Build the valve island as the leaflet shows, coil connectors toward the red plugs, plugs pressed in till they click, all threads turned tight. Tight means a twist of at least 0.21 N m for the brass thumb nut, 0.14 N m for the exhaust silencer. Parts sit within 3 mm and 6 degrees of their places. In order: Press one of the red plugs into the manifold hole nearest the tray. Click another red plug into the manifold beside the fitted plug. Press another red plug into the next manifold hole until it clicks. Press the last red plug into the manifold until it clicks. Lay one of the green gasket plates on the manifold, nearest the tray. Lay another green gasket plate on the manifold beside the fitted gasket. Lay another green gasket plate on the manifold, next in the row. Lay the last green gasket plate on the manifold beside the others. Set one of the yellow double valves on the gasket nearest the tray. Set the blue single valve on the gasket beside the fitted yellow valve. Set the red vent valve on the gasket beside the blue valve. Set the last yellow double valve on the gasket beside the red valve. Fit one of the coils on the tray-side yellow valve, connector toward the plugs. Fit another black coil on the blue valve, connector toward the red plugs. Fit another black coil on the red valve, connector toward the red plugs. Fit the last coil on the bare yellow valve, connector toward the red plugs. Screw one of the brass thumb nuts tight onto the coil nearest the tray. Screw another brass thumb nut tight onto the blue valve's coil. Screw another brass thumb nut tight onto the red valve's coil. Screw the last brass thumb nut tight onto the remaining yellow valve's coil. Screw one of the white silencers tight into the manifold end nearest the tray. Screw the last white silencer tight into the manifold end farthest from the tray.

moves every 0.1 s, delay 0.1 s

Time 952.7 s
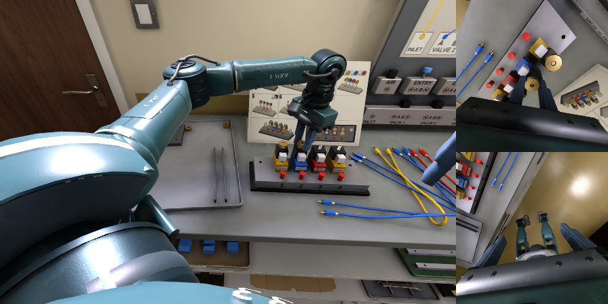C540 R566539277500600501570501428110e604497214 L553584362501600501467500594026e478537351 E546540

L500500500500556500500
L500500500500556500500
L500500500500557500500
L500500500500557500500
L500500500500556500500
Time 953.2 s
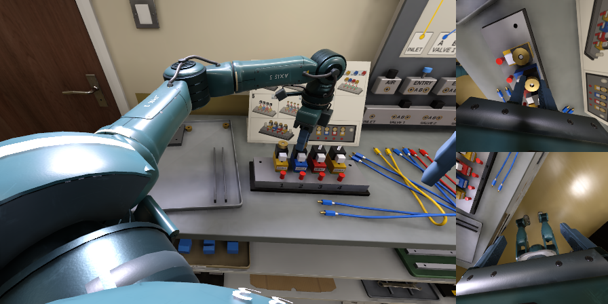C540 R566539277500600501570501428110e604497214 L553584362501600501566499575026e478537351 E546540

L500500500500556500500
L500500500500556500500
L500500500500556500500
L500500500500556500500e501498500
L500500500500556500500
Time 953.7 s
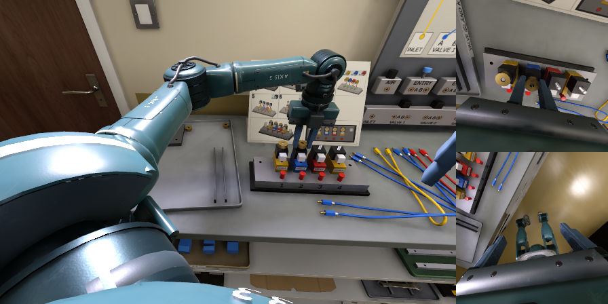C540 R566539277500600501570501428110e604497214 L553584362501600501598499480026e478538351 E546540

L500500500500557500500
L500500500500556500500
L500500500500552500500
L500500500500533500500
hold
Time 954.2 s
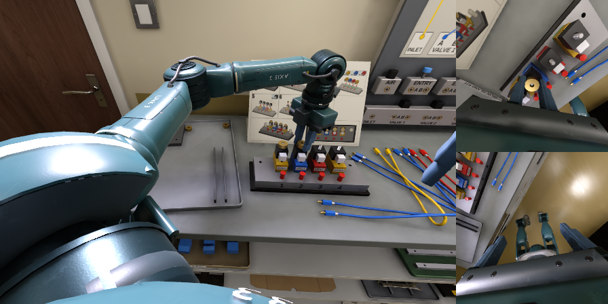C540 R566539277500600501570501428110e604497214 L553584362501600501537500407026e478538351 E546540

L500500500500502500500
hold
hold
L500500500500500500510
L500500500500500500507
hold
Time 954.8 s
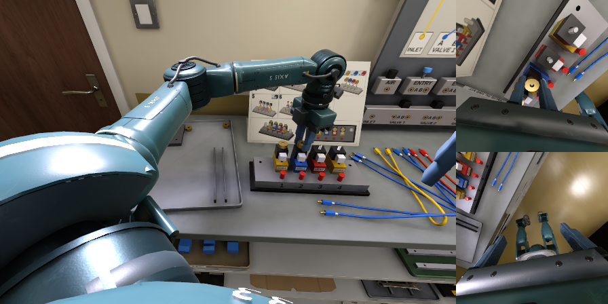C540 R566539277500600501570501428110e604497214 L553584362501600501532500405027e478538351 E546540

hold
L500500500500496500500
L500500500500476500500
L500500500500455500500
L500500500500446500500e501498500
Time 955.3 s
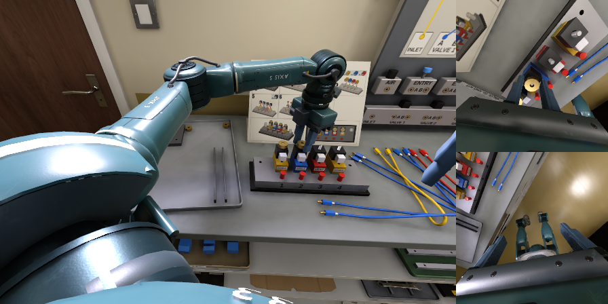C540 R566539277500600501570501428110e604497214 L553584362501600501546500411033e478538351 E546540

L500500500500444500500
L500500500500444500500
L500500500500444500500
L500500500500444500500
L500500500500444500500
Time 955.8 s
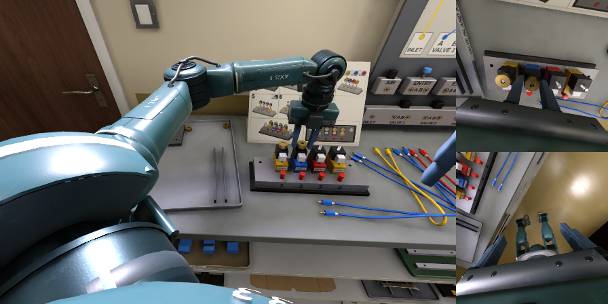C540 R566539277500600501570501428110e604497214 L553585362501600501600499494033e479538351 E546540

L500500500500444500500e500497500
L500500500500444500500
L500500500501444500500
L500501500501444500500
L500500500500443499500
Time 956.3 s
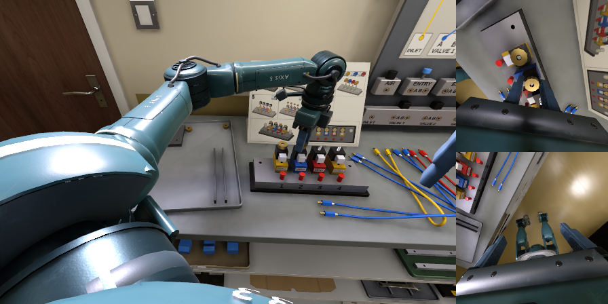C540 R566540277500600501570501428110e605497214 L553585362501600501554499584033e479538351 E546540

L500500500500443499500
L500500500500444500500
L500500500500444500500e502497500
L500500500500444500500
L500499500500444500500
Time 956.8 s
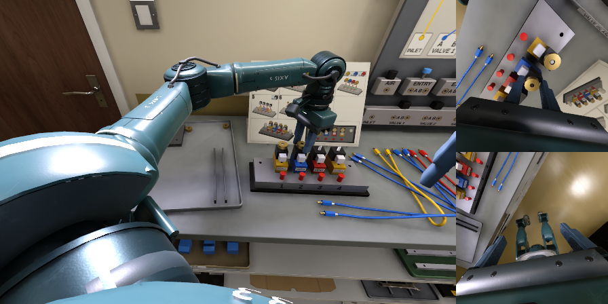C540 R566540277500600501570501428110e604497214 L553585362501600501453500588033e478538351 E546540

L500500500500444500500
L500500500500444500500
L500500499500444500500
L500500500500443500500e501498500
Re500504501 L500500500500443500500
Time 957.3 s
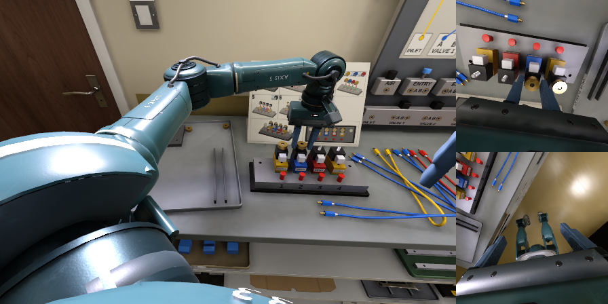C540 R566540277500600501570501428110e605497214 L553585362501600501400501503033e478538351 E546540

L500500500500444500500e501498500
L500500500500444500500
L500499500500448500500
L500501500500467500500
L500501500500488500485
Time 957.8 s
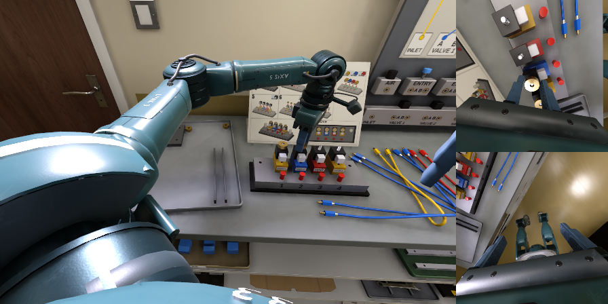C540 R566539277500600501570501428110e605498214 L553585362501600501447501415033e478537351 E546540

L500500500
hold
hold
L500500500500504500500
L500500500500524500500
